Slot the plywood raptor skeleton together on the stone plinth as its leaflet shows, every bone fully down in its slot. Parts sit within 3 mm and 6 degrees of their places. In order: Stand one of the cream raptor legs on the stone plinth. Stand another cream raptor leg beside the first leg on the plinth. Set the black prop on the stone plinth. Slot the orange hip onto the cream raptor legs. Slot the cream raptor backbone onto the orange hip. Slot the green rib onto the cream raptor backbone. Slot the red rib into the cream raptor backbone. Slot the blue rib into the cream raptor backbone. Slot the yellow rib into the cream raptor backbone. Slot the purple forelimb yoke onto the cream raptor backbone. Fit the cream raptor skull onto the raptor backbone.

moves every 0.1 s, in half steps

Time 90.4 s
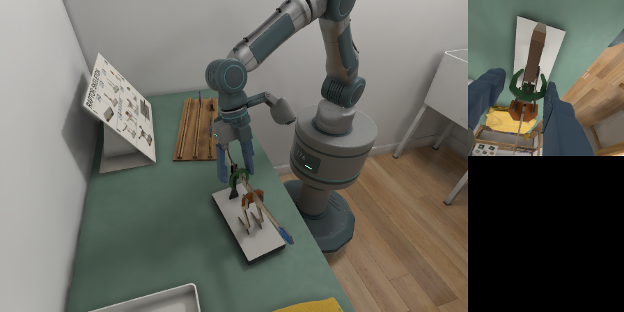C542 R511624374522594475590491543062e566536449

R501454502500502500500
R499434502500506500496
R497418511500516500500
R493412522500526500500
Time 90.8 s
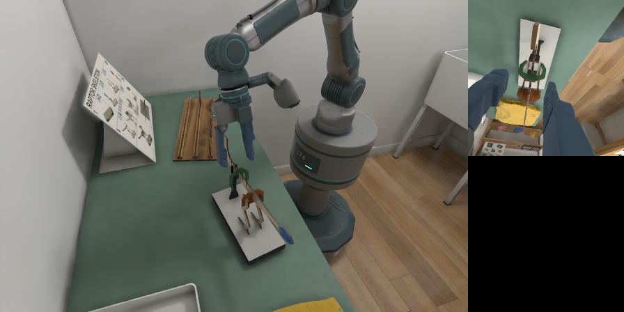C542 R510612375520594474592491538058e569533452

R486428543499532498500
R479450561499536498500
R474474573499536498500
R474490575500536500500
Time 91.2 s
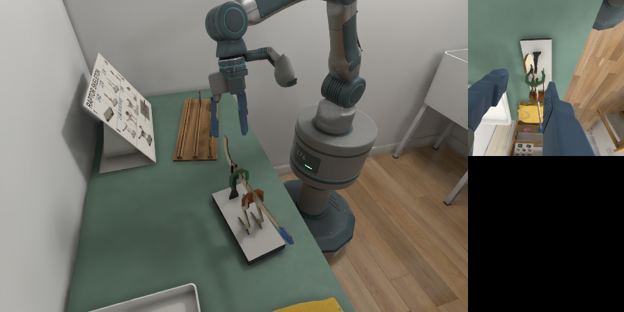C542 R505601389513594468599490510058e574528461

R474504573500536500500
R475508571500536500500
R477512568500536500500
R478514566500536500500
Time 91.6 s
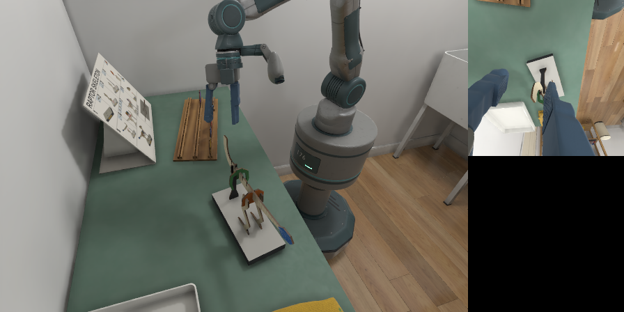C542 R500603403505594465598489483058e578525469

R479518563502536499500
R479518561502536499500
R479516561500536500500
R479516561500536500500
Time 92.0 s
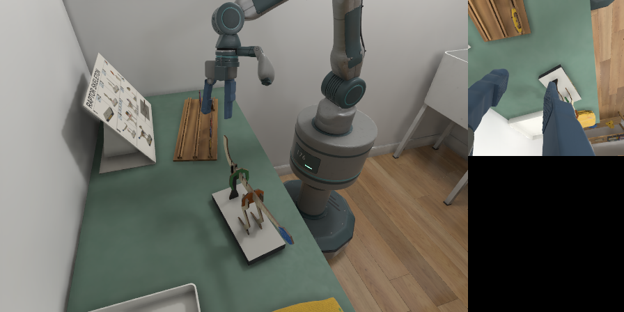C542 R495607415497594465591488461058e581523474

R479516561500538500500
R478516559502538499500
R479516561502536499500
R479516561500536500500
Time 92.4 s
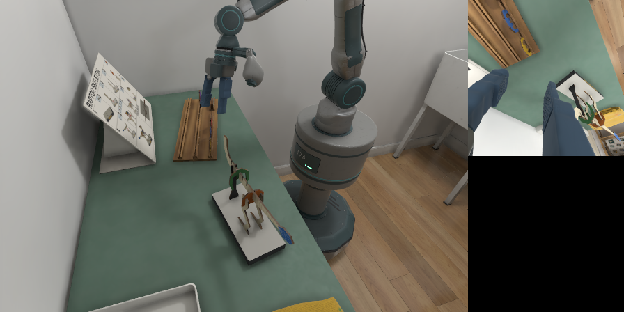C542 R490612429488594468575487435058e583522478

R479518563500536500500
R481518563500536500500
R479520561500536500500
R479524563502536499500
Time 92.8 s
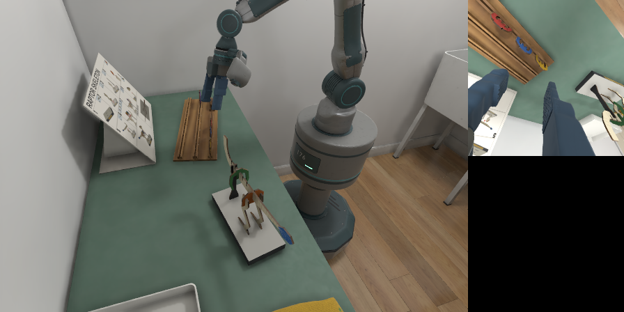C542 R485616443480594471554486417058e584522480

R478528566502536499500
R480532565502538499500
R479538563501538502500
R481548561501536502500
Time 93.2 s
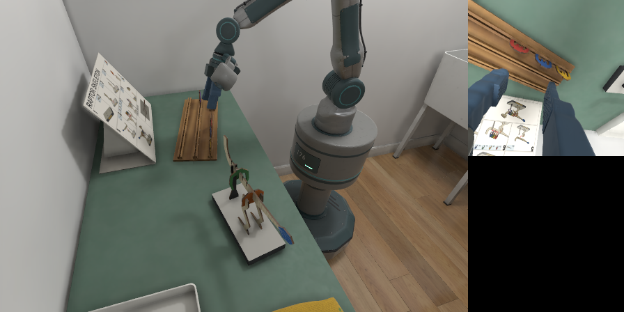C542 R481623455474594477533486407058e582522482

R484558556500534500500
R487564547502532499500
R492562531502528499500
R496554516502520501500
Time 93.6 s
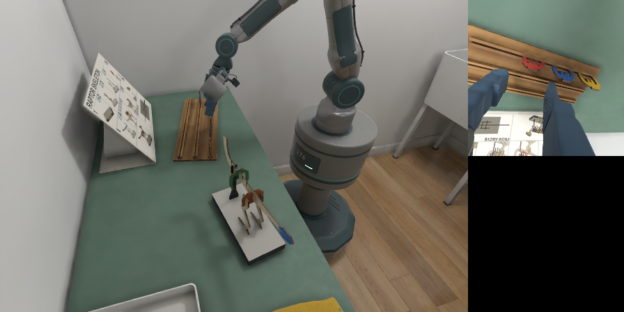C542 R477636465471594483510486402058e575524483

R502538506501514502500
R504522501500508500500
R504508499
R502502499
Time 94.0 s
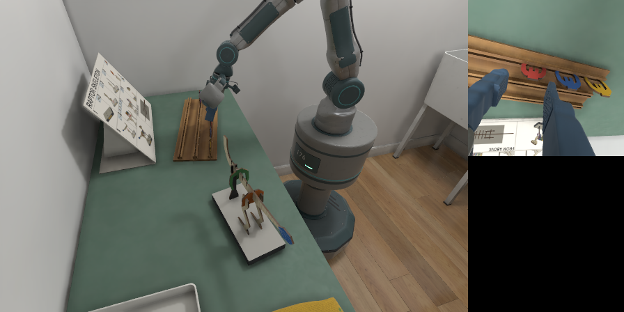C542 R477643465470594485503486401058e572525483

R502498499
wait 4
R503496497
hold
hold
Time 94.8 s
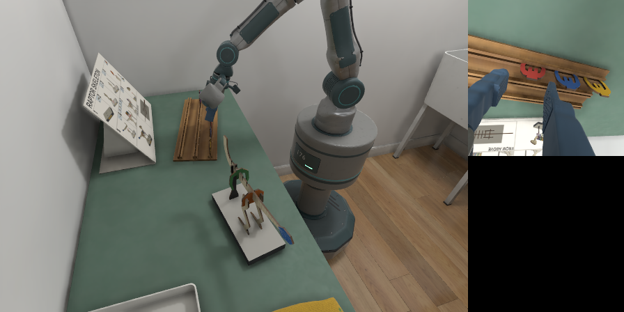C542 R477643465469594485503486401058e572525482

hold
R502504499
R502514499
R502526499
R504534501
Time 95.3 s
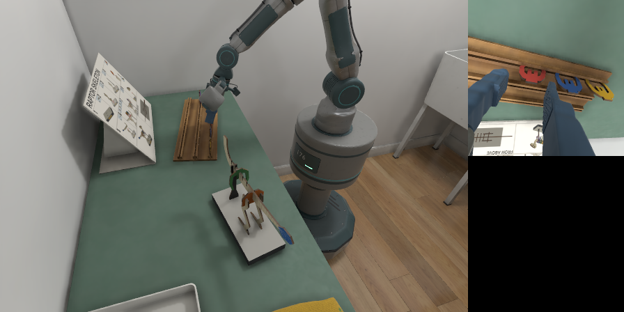C542 R477646465470594485504486401058e570526482

R502534501
R502528501
R502518499
R504512499
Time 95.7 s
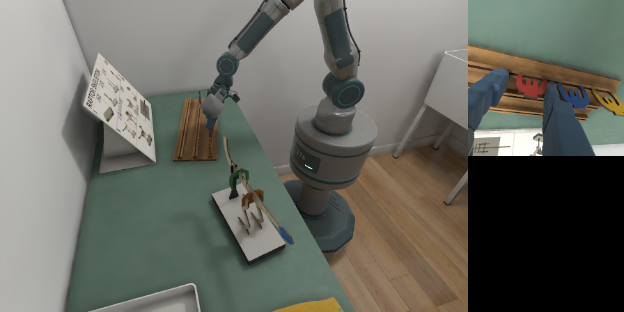C542 R477653465470594485503486401058e566528482

hold
hold
hold
R502498501501500502485
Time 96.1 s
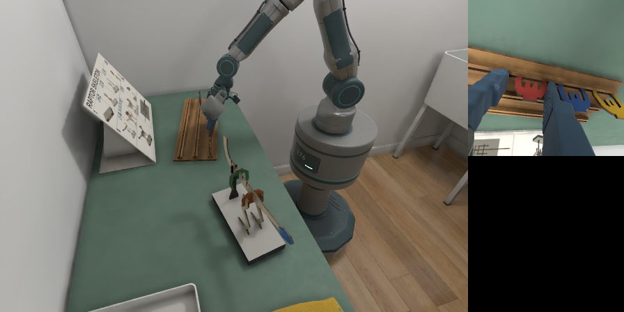C542 R477653465469594485503486401058e566528482

hold
R502496499500500500500
hold
hold
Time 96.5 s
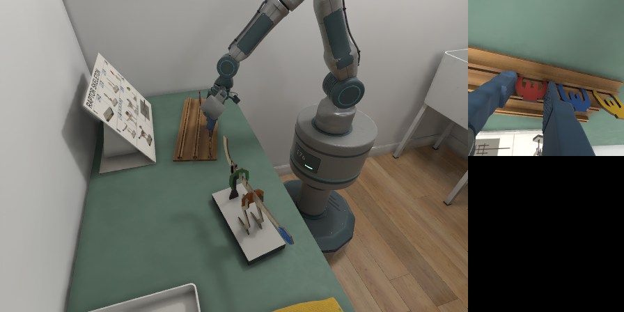C542 R477653465469594486504486401046e566528482

hold
R502488499
R502474499
R502450499500502500500
R504430499500504500500
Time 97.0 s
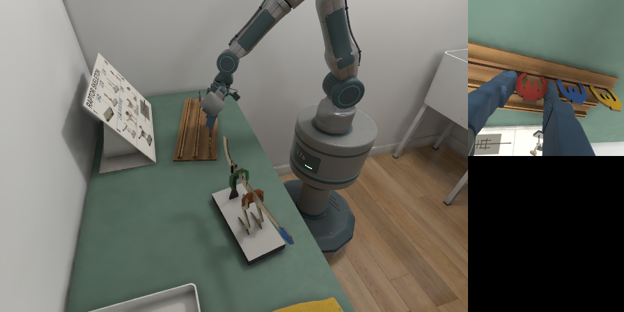C542 R477648465469594486503486401046e569526482

R510412489500510500500
R519402476500516500500
R532408458500522500500
R543420443500524500500
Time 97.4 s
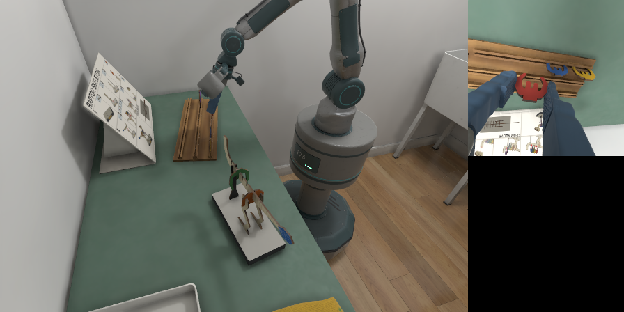C542 R481629461468594489492486401046e583522482

R553440428500524500500
R560454420500526500500
R563466415499528498500
R564474413499528498500
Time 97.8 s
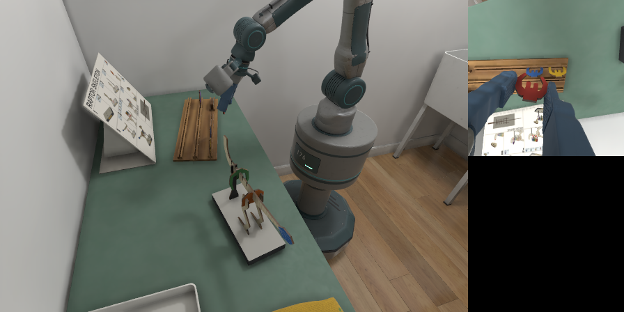C542 R492619444466594496473487405046e594520480

R562478411499530498500
R557478409498530499500
R547480405498530499500
R540482401499532498500
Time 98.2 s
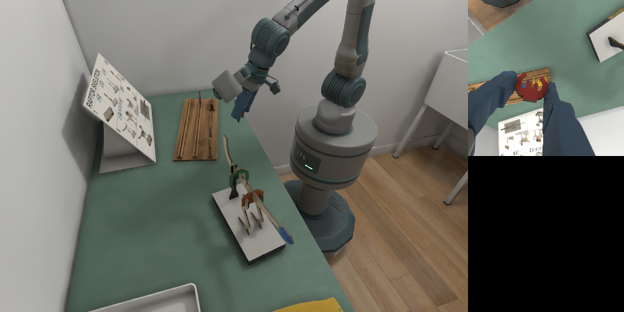C542 R504615425466594504452486413046e596520476

R531480397499532498500
R520480395499530498500
R511480394499530498500
R501480394500530500500
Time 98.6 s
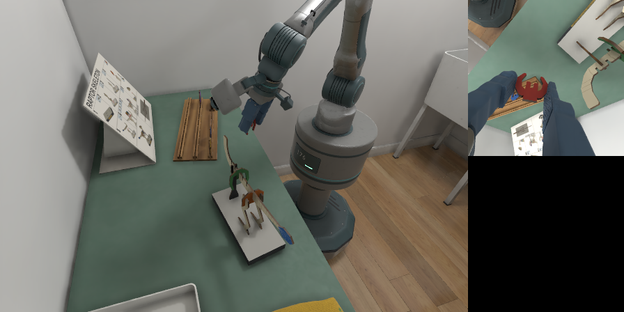C542 R509610403469594512433488427046e589523463

R493480394498528501500
R489480395498528501500
R485484396500526500500
R485492394500524500500
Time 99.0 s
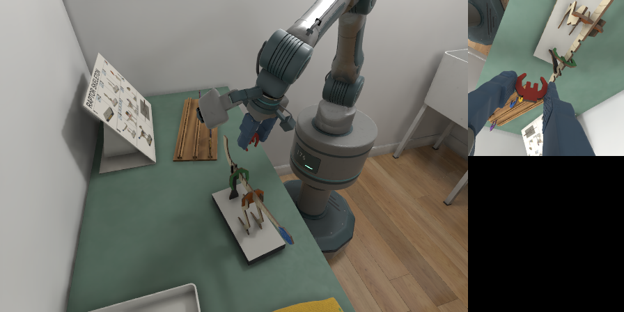C542 R507606380473594519419488442046e579532444

R484506401498522501500
R486518415498518501500
R491534442500514500500
R494542469500510500500
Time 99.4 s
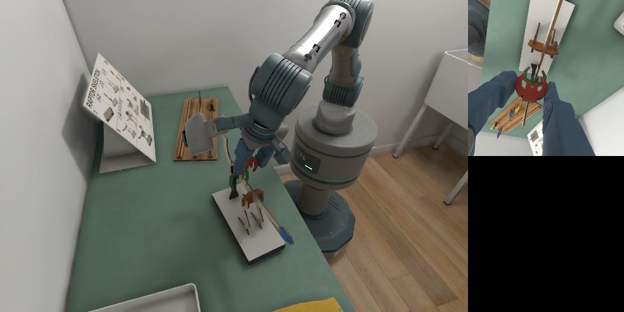C542 R504610361476594523412488455046e571547427

R497536488498506501500
R499522498
R501510504
hold
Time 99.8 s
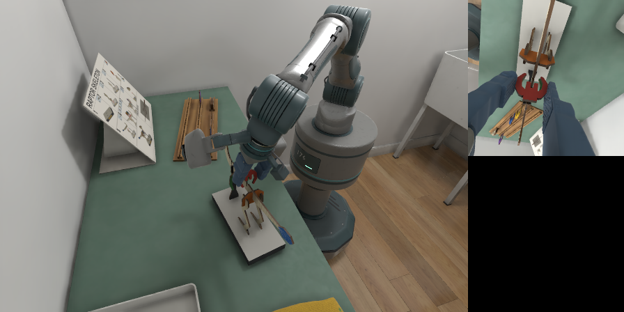C542 R504616359476594523410488457046e570549425

hold
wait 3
R500498506
hold
hold
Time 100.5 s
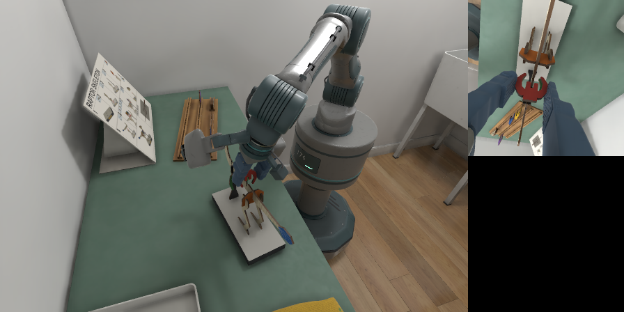C542 R503616360476595523410488457046e570549425

hold
R499500502
R499504502
R501508502
R501508504
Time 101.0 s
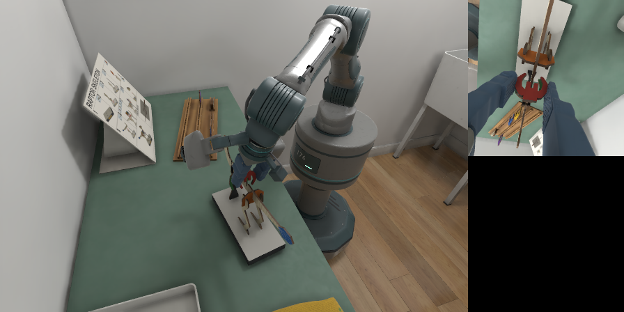C542 R503618360477595523410488457046e570549425

R501508504
R501508502
R501508502
R501508504
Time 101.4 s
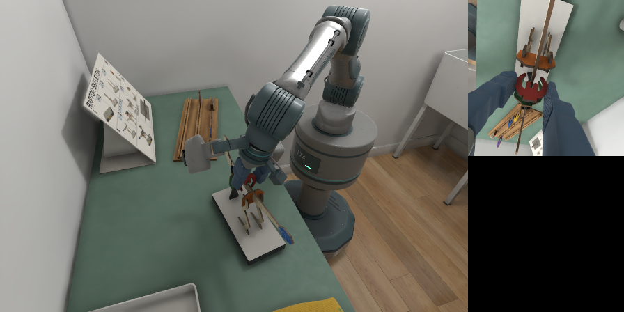C542 R503620360476595523410488457046e570549425

R501508504
R501508504
R501508502
R501508502
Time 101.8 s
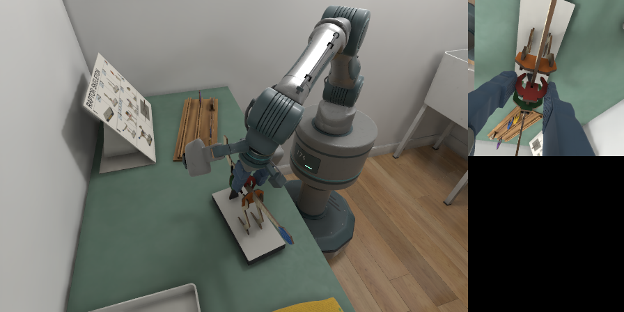C542 R503622360477595523410488457046e570549425

R501508502
R501508504
R501508504
R501506504
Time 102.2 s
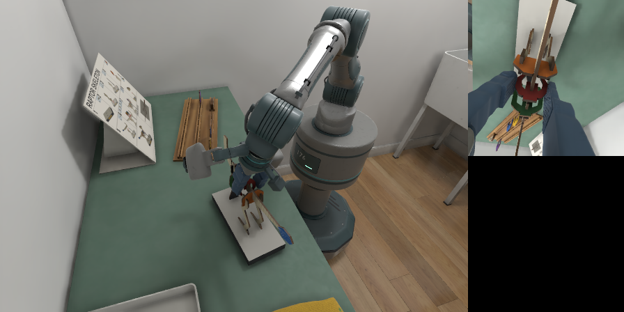C542 R503625360476595523410488457046e569550424

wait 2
R501498502
hold
R501498502500500500510
R501498504500500500508
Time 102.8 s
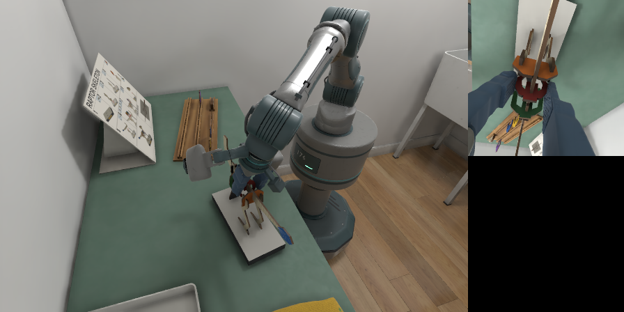C542 R503625360477595523410488457047e569550424

hold
hold
R501496502
hold
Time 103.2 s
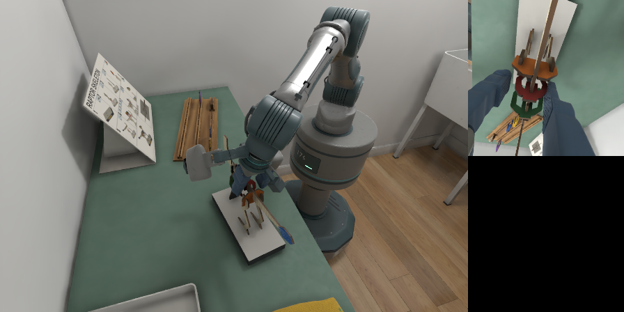C542 R503625360477595523410488457054e569550424

hold
hold
R499488502
R499476502
R501456502
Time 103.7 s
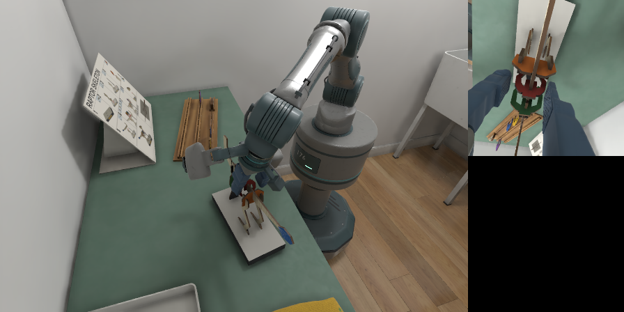C542 R503623360477595523410488457054e569550424

R501438504500498500506
R504430514500492500500
R505434528500486500500
R509452551500482500500
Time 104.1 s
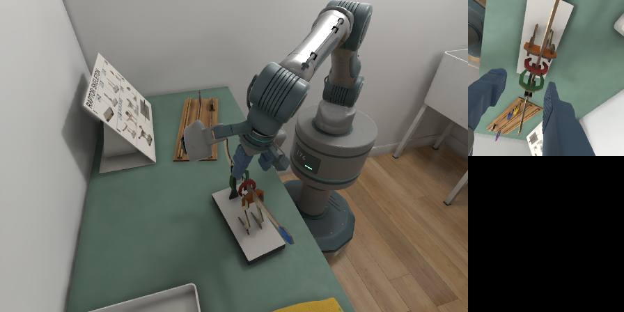C542 R504610362475595521413488452060e571546428

R513474573500480500500
R515496589500476500500
R519512596500472500500
R520524600500468500500
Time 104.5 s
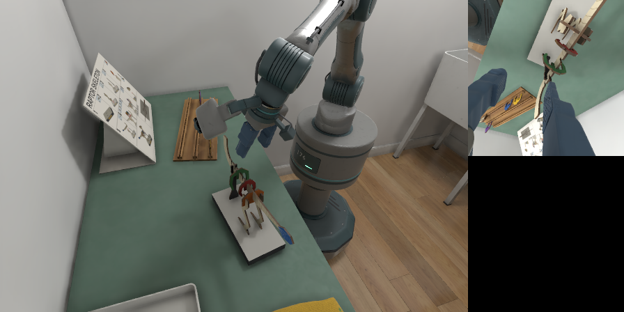C542 R507609379472594517423488437060e579532444

R518528599500468500500
R511532598500466500500
R503532597502466499500
R492532595502466499500
